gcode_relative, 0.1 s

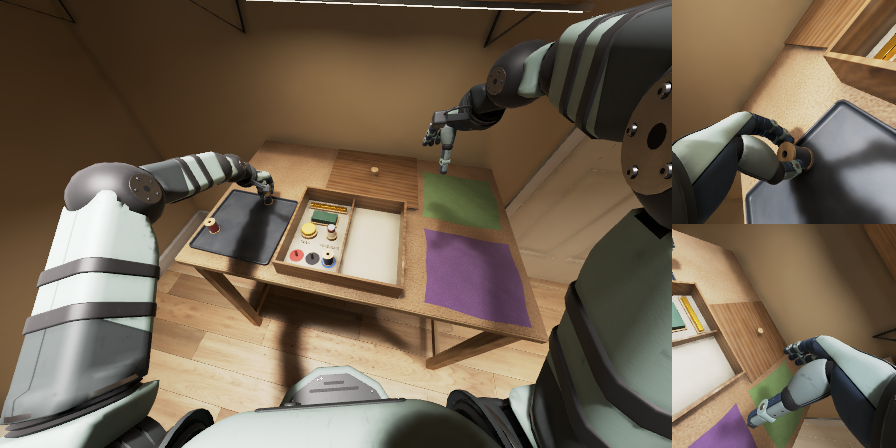R 530 -238 299, 0 0 -100, 100 0 0, 81, tips 13 -10 103, 18 89 104, 3 90 105, -11 90 102. L 696 196 49, -1 1 -100, -96 27 1, 23, tips 13 -21 104, 20 -56 105, 5 -59 105, -8 -34 52. Base. Head -3 51. Camera 131 -4 577, 63 -4 -78, -6 -100 0

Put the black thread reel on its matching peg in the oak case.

T2 G91 G1 X0.5 Y0.3 Z21.2 A0.0 B0.0 C0.0 S8.7
T2 M100 (ring) 0.0 0.0 -1.5
